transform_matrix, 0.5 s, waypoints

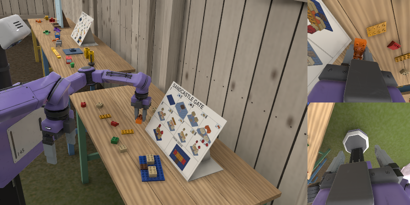R 341 -109 1011, 0 0 -100, 0 -100 0, 94. L 406 484 811, 0 0 -100, -100 0 0, 31. Base. Camera 779 -699 1551, -22 86 -46, 96 28 6
right matrix: 1.000 0.001 0.002 0.341 0.001 -1.000 -0.001 -0.109 0.002 0.001 -1.000 1.011; gripper: 0.094
left matrix: -0.001 -1.000 0.000 0.406 -1.000 0.001 0.005 0.484 -0.005 0.000 -1.000 0.811; gripper: 0.031
base: 0.000 0.000 0.000

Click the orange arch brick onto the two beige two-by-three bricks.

right matrix: 1.000 0.001 0.001 0.341 0.001 -1.000 0.000 -0.109 0.001 0.000 -1.000 1.011
left matrix: 0.266 -0.964 -0.003 0.502 -0.964 -0.266 -0.005 0.303 0.004 0.005 -1.000 0.816; gripper: 0.000
